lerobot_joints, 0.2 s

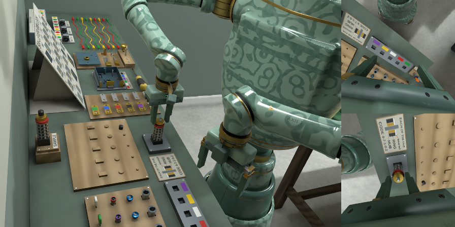R joints 97 50 -124 131 90 -78 -142, 318 -212 99, 0 -1 -100, 94 -35 0, 37. L joints 85 29 -96 109 109 -99 111, 407 92 145, 0 0 -100, 1 100 0, 110. Torso joints 379. Base. Camera 935 341 688, -64 -53 -56, -71 69 15
{"right_j1.pos": 96.6, "right_j2.pos": 49.8, "right_j3.pos": -123.8, "right_j4.pos": 131.1, "right_j5.pos": 89.7, "right_j6.pos": -77.9, "right_j7.pos": -141.9, "right_grip.pos": 34, "left_j1.pos": 85.3, "left_j2.pos": 29.3, "left_j3.pos": -96.1, "left_j4.pos": 109.1, "left_j5.pos": 108.7, "left_j6.pos": -99.1, "left_j7.pos": 110.9, "left_grip.pos": 100, "t1.pos": 378.5, "forward.pos": 0.0, "left.pos": 0.0, "turn_left.pos": 0.0}

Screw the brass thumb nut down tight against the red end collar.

{"right_j1.pos": 96.3, "right_j2.pos": 49.9, "right_j3.pos": -123.6, "right_j4.pos": 131.1, "right_j5.pos": 89.4, "right_j6.pos": -78.0, "right_j7.pos": -162.2, "right_grip.pos": 34, "left_j1.pos": 85.3, "left_j2.pos": 29.3, "left_j3.pos": -96.1, "left_j4.pos": 109.1, "left_j5.pos": 108.7, "left_j6.pos": -99.1, "left_j7.pos": 111.0, "left_grip.pos": 100, "t1.pos": 378.5, "forward.pos": 0.0, "left.pos": -0.1, "turn_left.pos": 0.0}
